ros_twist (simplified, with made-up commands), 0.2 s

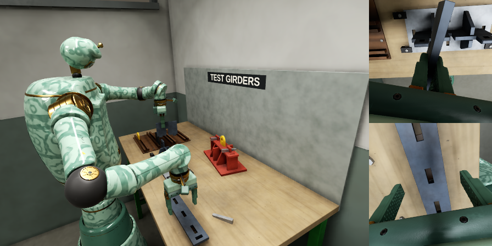R 365 -385 916, 0 0 -100, -99 -15 0, 90. L 402 87 1077, -1 1 -100, -13 -99 -1, 10. Base. Camera 238 -953 1440, 26 91 -32, 95 -30 -8

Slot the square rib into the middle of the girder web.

right_twist: {linear: {x: 0.000, y: 0.000, z: 0.000}, angular: {x: 0.00, y: 0.00, z: 0.00}}
right_gripper: {position: 0.090}
left_twist: {linear: {x: -0.048, y: -0.155, z: -0.031}, angular: {x: -0.02, y: 0.00, z: 0.71}}
left_gripper: {position: 0.000}
cmd_vel: {linear: {x: 0.000, y: 0.000}, angular: {z: 0.00}}
